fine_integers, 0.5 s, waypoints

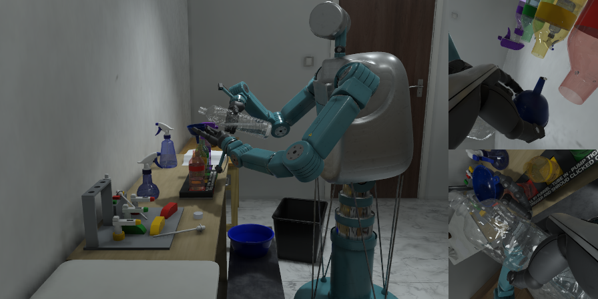R 467 21 1024, -13 99 2, 28 5 -96, 43, tips 12 16 123, 21 77 125, 3 69 128. L 595 27 997, 88 -11 46, 12 99 0, 41, tips 15 -6 125, 15 -82 125, 6 -44 63. Base. Camera 400 1464 1225, 7 -98 -21, -100 -7 -2
46690,2058,102381,-15205,-3167,-1235,4283,1209,1554,12308,2055,7727,12458,285,6949,12836,59478,2692,99724,661,10869,-1049,4148,1548,-647,12466,1486,-8156,12523,631,-4433,6258,0,0,0

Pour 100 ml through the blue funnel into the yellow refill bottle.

46657,-3245,102498,-15250,-3115,-1145,2783,1615,3885,11916,2014,6725,12355,425,4832,12116,59571,-2601,99680,664,10877,-1051,2655,1448,-1747,12366,1552,-7234,12445,631,-4533,6258,1,4,1
